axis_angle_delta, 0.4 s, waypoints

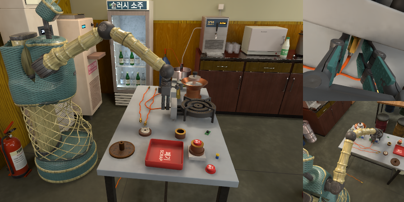R 898 -476 858, 0 1 -100, -16 -99 -1, 25. Camera 746 -1650 1448, 5 90 -43, 100 -5 0

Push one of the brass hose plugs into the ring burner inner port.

position: -2.0 0.4 0.0
